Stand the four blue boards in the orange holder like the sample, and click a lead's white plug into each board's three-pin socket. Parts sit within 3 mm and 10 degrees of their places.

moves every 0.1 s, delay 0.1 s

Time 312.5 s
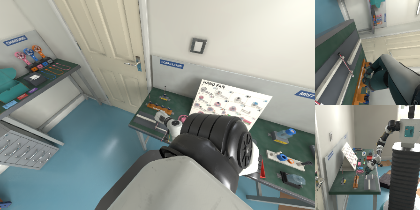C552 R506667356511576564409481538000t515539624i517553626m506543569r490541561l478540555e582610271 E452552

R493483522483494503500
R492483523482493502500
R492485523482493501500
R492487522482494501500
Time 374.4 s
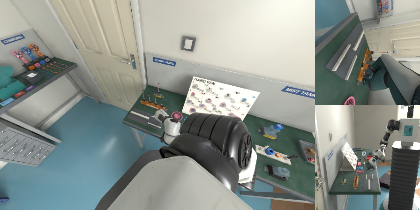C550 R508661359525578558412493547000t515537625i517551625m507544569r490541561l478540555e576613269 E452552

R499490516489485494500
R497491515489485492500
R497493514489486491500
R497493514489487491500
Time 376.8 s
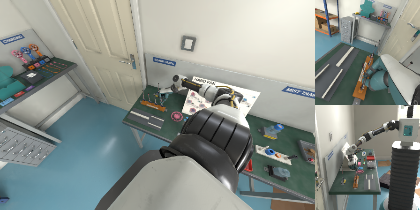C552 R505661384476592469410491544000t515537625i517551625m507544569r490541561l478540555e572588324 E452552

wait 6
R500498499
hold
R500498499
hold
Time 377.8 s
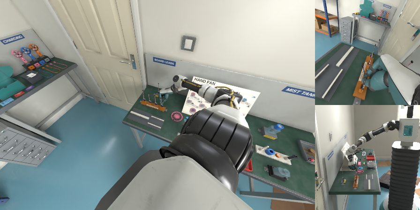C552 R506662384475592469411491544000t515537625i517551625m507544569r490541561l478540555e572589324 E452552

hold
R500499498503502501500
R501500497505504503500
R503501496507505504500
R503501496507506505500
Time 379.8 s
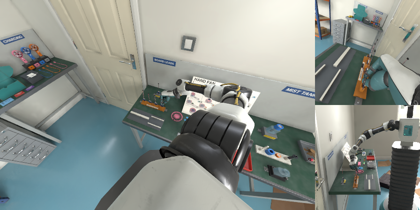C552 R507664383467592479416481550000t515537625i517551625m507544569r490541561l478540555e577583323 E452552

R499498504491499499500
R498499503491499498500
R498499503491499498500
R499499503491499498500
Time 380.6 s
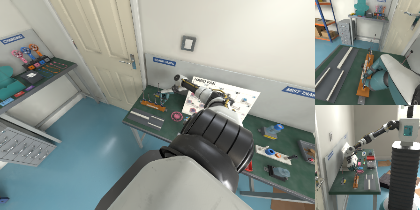C552 R506664385471585455414497551000t515537625i517550625m507544569r490541561l478540555e565595325 E452552

R498499501494499499500
R499499501496499499500
R499499500498500499500
hold
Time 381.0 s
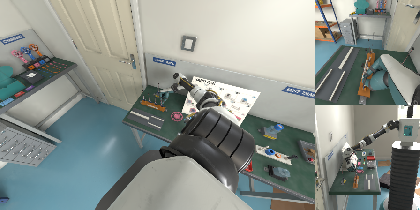C552 R506664386472581448414503550000t515537625i517550625m507544569r490541561l478540555e558598328 E452552

hold
hold
hold
Rt501503499i500499500
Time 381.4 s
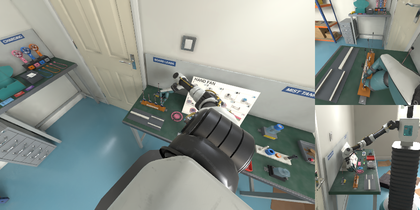C552 R506664386472580447414503551000t515537625i517550625m507544569r490541561l478540555e558598328 E452552

Rt499500500i500501500
Rt500498500i500502501
Rt500495500i500503500
Rt500490500i498512500m500500501r500500501l500500501
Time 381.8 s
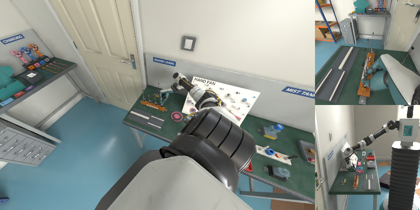C552 R506664386472580447414503551000t515536625i517552626m507544569r490541561l478540555e558598328 E452552

Rt500494500i498511500m500500503r500500502l500500502
Rt500499500i499507500m500499503r500499503
Rm500499503r500499503l501500502
Rm500500502r500500502
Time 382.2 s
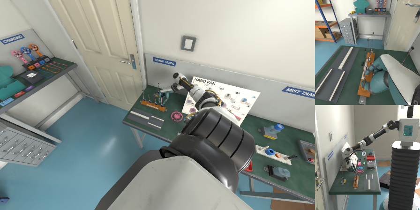C552 R506664386472580447414503551009t515529625i515562626m507543572r490540564l478540557e558598328 E452552

Rt500501500m499500502r500500502l501500501
R500498498500502500500l500500501
R500498498501505499500m500500501
R501499498503510499500l500499501
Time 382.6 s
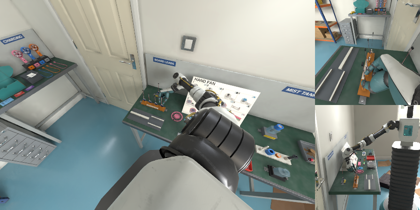C552 R506664386471580448414503552007t515530625i515563626m506543574r490540566l479540559e558598328 E452552

R502499497504516499500
R502499496505519499500
R501499496505519499500
R501499497504520499500
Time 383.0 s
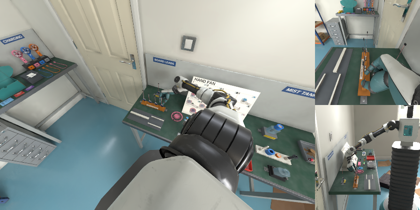C552 R507665386463584460428502569007t515531625i515563626m507543574r490540566l478539560e573590322 E452552

R501500497502520499500
R500500497501519500500
R499500498501516500500
R499499498500515500500
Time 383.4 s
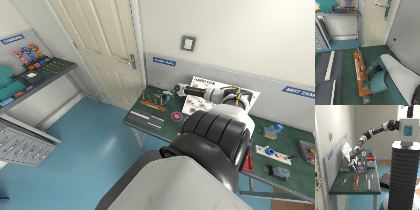C552 R507666386456585471446500584007t515531625i515563626m507543574r490540566l478539560e579584321 E452552

R499499498500514501500
R499499497500513501500
R499499497500513500500
R498499497500513500500
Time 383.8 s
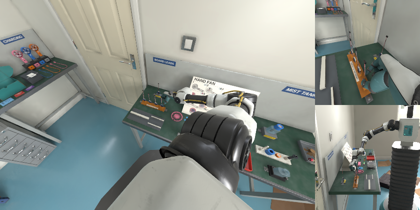C552 R507666386451585481463500593007t515531625i515563626m507543574r490540566l478539560e582586316 E452552

R499499497500515500500
R499499497500516501500
R499500497500518500500
R499500497500519500500
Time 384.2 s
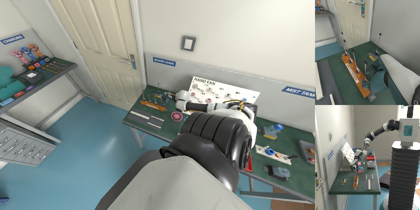C552 R507666386448585491483500599007t515531625i515563626m507543574r490540566l478539560e583592309 E452552

R499500497501520500500
R499500497501520500500
R499500497500520500500
R498500498500520500500
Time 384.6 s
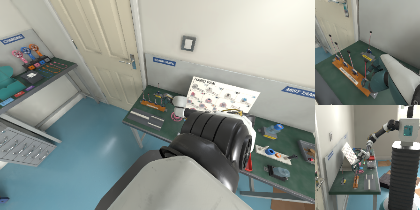C552 R507667385447585506510499599007t515531625i515563626m507543574r490540566l478539560e582600302 E452552

R498501498500520500500
R498501498500520500500
R499500498500516500500
R499500499500512500500
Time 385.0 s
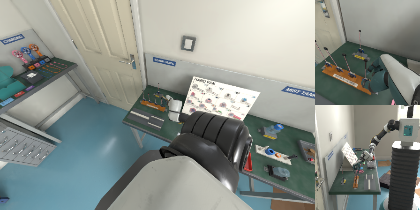C552 R507667385451585520538500593007t515531625i515563626m507543574r490540566l478539560e576610295 E452552

R499500499500507500500
hold
hold
hold
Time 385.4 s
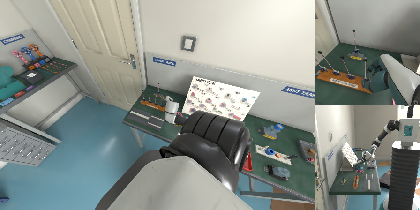C552 R507668385453585526548500588007t515531625i515563626m507543574r490540566l478539560e573614293 E452552

hold
hold
hold
R498499500
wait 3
R500499501t500506500i501494500
R501499501
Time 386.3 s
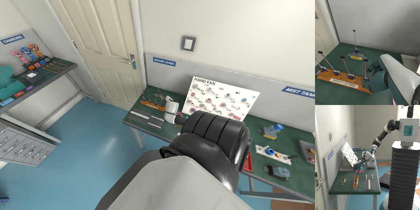C552 R507668385453585526548500588007t515531625i515562626m507543574r490540566l478539560e572614293 E452552

Rt500506500i501493500
Rt500506500i500494500
R499498500t500506499i500494499
Rt500503499
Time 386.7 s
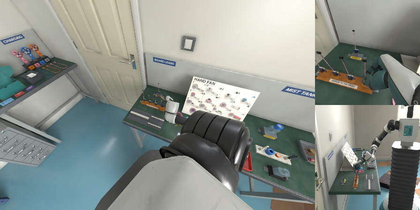C552 R508668385453585526548500588000t515538625i516555626m507543574r490540566l478539560e573613293 E452552

Rt500506498i501493498m500500499r500500498l501501499
Rm500500497r500500497l501501498
Rl501500497
Rm500500497r500500497l500500497
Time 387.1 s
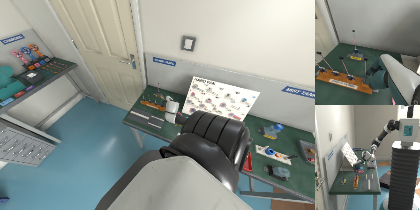C552 R508668385453585526548500588000t515540624i516552626m507543573r490540565l479540559e573613293 E452552

Rm500500497r500501498
hold
hold
R499500500t501507498i501494498m500501499r500501498l500501499
R499501499m500501498
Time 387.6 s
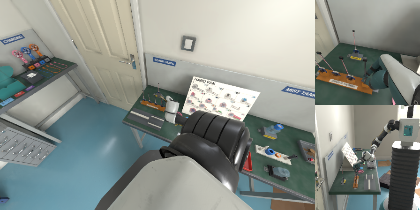C552 R508668385453585526548500588000t515540624i516552626m507543569r490541562l478540556e573613293 E452552

R499502499l500501498
R498502499r500500499
R499503499t501506498m500500499
R499503499
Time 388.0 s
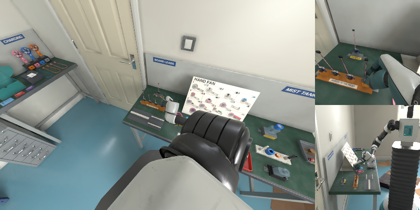C552 R508669385453585526548500588000t515540624i516552626m507544567r490541560l478541554e572614293 E452552

R499503499
R499503500
R499503500
hold
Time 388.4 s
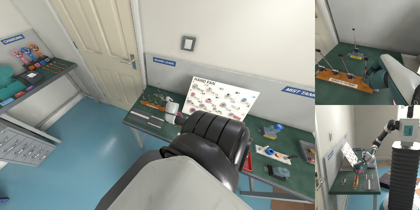C552 R508669385453584526548500588000t516541624i516553626m507544566r490541559l478541554e572615292 E452552

R500501499
R500499499
R499498500
R499496500
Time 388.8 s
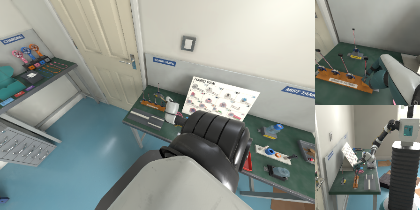C552 R508669385453584526548500588000t516541624i516553626m507544566r490541559l478541554e572614293 E452552

R498495500
R498495500
hold
hold
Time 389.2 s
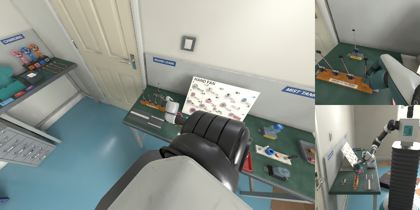C552 R508668385453585526548500588000t515541624i516553626m507544566r490541559l478541554e572614293 E452552

hold
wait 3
R499500499
Rt500504499
R499501500m500500501
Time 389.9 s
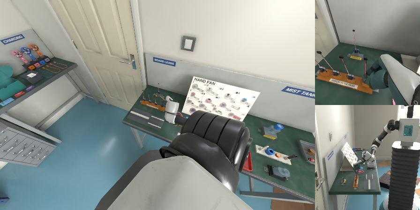C552 R508668385453585526548500588000t515541624i516553626m507544566r490541559l478541554e572614293 E452552

R499501500l501500501
hold
hold
Ri501495498r500500501
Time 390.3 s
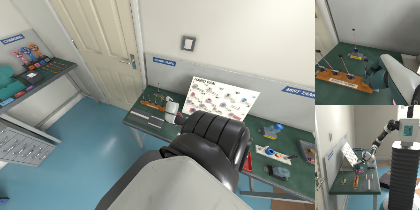C552 R508669385453585526548500588000t515540625i516552626m507544567r490541560l479541554e572614293 E452552

hold
hold
hold
Rt500502499i500497499
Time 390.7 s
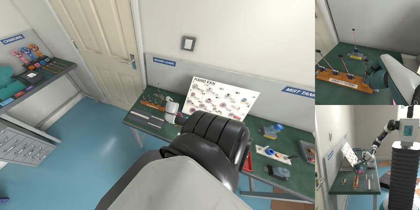C552 R508669385453585526548500588000t515540625i517552626m507544567r490541560l479541555e572614292 E452552

Rt500499500i500499500
Rt500498500i500502500
Rt500496500i500504500
Rt500491500i499510499m500500502r500500501l500499501
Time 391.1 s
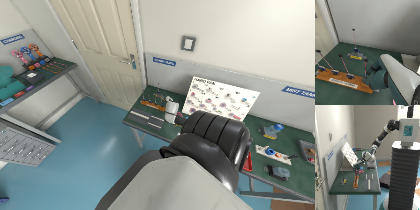C552 R508669385453585526548500588000t515538625i516553626m507544567r490541560l479541555e572614293 E452552

Rt500493500m500499504r500499503l500500502
Ri499506500m500500502r500498503l500500502
Rt500499500m500500502r500499503l500500502
Rm500500502r500500502
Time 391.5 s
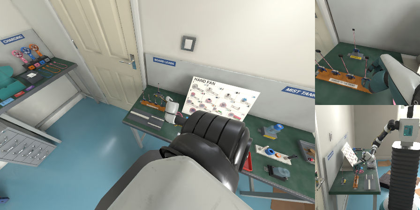C552 R508669385453585526548500588007t515531625i516562625m507544570r490540563l478540556e572614292 E452552

Rm500499503r500500502l500500501
Rm500500502r500500502l500500501
Rm499500502
hold
R500497499m500500501l501499501
R502495498499500498500
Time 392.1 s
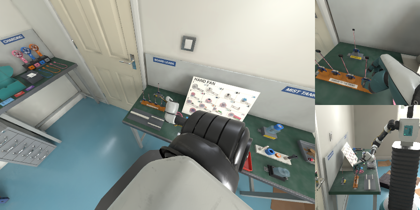C552 R508669385453585526548500588008t515531625i515563625m506543574r490540566l478540558e572614292 E452552

R504494497497500494500
R506491496496502492500
R507486495496504493500
R508479495497508495500
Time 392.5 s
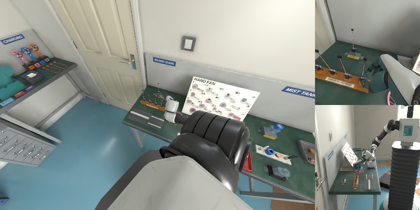C552 R510666384460589523549500587008t515531625i515563625m507543574r490540566l479539559e573612294 E452552

R508472496498513497500
R508467496499516499500
R508466497500517500500
R507469497500515500500
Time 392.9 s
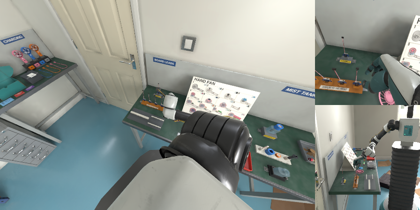C552 R514656382467590527564500577008t515531625i515563625m507543574r490540566l479539559e577607299 E452552

R505475498500512500500
R503484498500508499500
R501492499
hold
